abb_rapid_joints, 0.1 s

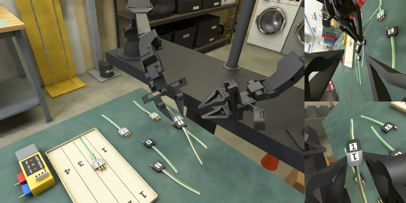R joints 55 43 64 34 39 152, 379 106 96, 5 68 -73, 89 -36 -27, 32. L joints 53 -1 147 24 -34 82, 336 176 130, 71 -57 -41, -38 17 -91, 46. Camera 790 403 518, -57 -57 -59, -71 70 2
T_ROB_R: MoveAbsJ [54.9,43.5,64.3,33.6,38.6,152.4], vmax, fine, tool0;
T_ROB_R: g_MoveTo 31.7;
T_ROB_L: MoveAbsJ [53.5,-1.4,147.3,24.5,-33.8,81.7], vmax, fine, tool0;
T_ROB_L: g_MoveTo 46.3;

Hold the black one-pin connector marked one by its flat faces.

T_ROB_R: MoveAbsJ [54.6,43.0,64.6,37.5,40.1,149.5], vmax, fine, tool0;
T_ROB_R: g_MoveTo 21.7;
T_ROB_L: g_MoveTo 46.1;
